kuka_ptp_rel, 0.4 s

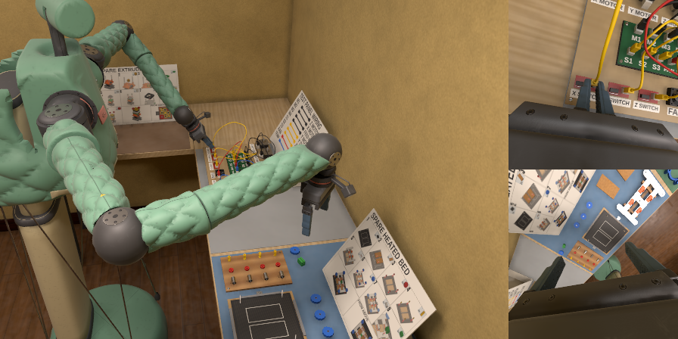R joints 98 74 -90 97 -87 97 -117, 730 -595 433, 0 0 -100, -65 -76 0, 110. L joints 69 81 -115 127 14 -45 84, 556 446 48, 57 0 -82, -1 -100 0, 11. Torso joints 814. Base. Camera 378 -1513 1246, 16 81 -56, 98 -19 2

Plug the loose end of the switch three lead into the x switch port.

R: PTP_REL {A1 -0.02, A2 -0.13, A3 -0.02, A4 -0.15, A5 0.00, A6 0.01, A7 -0.01}
L: PTP_REL {A1 -0.86, A2 -0.52, A3 0.06, A4 -0.95, A5 -0.90, A6 0.57, A7 0.78}
L: GRIP(0.0)
